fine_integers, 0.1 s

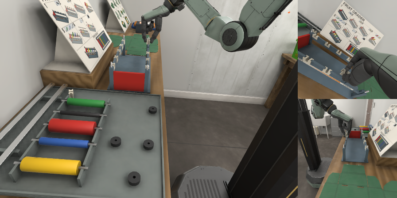R 469 -401 1012, 10 1 -99, 99 -5 10, 1, tips 20 41 148, 22 67 150, 8 54 76, -14 51 68. Base. Camera 485 516 1268, -4 -83 -55, -100 0 8
46905,-40072,101178,22264,21269,1233,92,1952,4062,14822,2207,6725,14989,796,5402,7574,-1372,5148,6750,0,0,0

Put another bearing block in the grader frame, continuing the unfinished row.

46391,-42306,99761,22571,20837,968,0,2121,5124,14520,2371,5646,14617,793,5400,7557,-1368,5081,6748,-5,1,-1
